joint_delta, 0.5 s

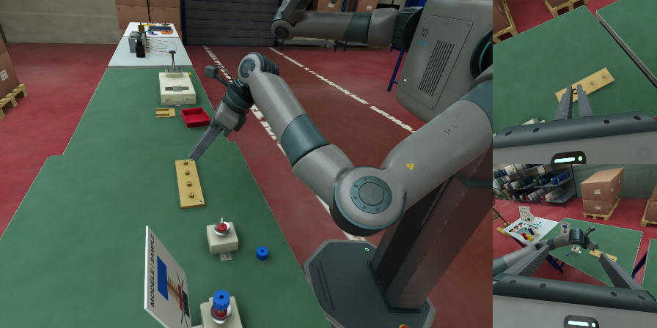R joints 82 31 -34 141 -99 90 68, 467 -25 466, 47 71 -53, 66 -68 -33, 128. L joints 56 26 -52 104 -145 95 49, 730 134 125, 55 -4 -83, -8 -100 0, 12. Torso joints 781. Camera 632 749 496, -5 -84 -54, -100 1 6

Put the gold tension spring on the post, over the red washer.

L429647568628524542567497
